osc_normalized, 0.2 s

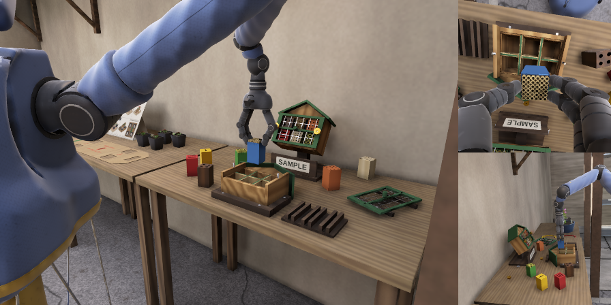R 429 -650 214, -1 0 -100, 47 88 0, 44, tips 0 -33 177, 15 33 178, -15 33 178. Base. Camera -649 -688 480, 95 12 -28, 13 -99 -1

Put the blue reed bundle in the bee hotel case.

[-0.086, -0.047, -0.115, 0.004, -0.001, -0.089, 0.62, 0.000, 0.000, 0.000, 0.000, 0.000, 0.000, 0.000, 0.000, 0.000, 0.000, 0.000, 0.000]
